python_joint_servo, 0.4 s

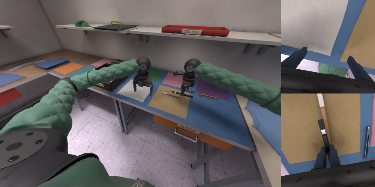R joints 81 31 -80 106 83 -97 -15, 735 -29 819, 0 0 -100, 100 -3 0, 11. L joints 63 54 -59 126 82 -106 67, 620 234 831, 0 0 -100, 0 -100 0, 110. Torso joints 499. Base. Camera 140 36 1266, 69 31 -66, 41 -91 0
right.servo_j([1.411, 0.550, -1.399, 1.845, 1.449, -1.688, -0.264])
right.gripper.move(0.011)
left.servo_j([1.102, 0.937, -1.022, 2.196, 1.432, -1.854, 1.162])
left.gripper.move(0.110)
torso.move(0.499)
base.move(0.000, 0.000, 0.000)

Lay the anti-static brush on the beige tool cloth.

right.servo_j([1.399, 0.451, -1.411, 1.825, 1.432, -1.687, -0.172])
right.gripper.move(0.000)
left.servo_j([1.098, 0.937, -1.024, 2.196, 1.427, -1.851, 1.162])
torso.move(0.502)
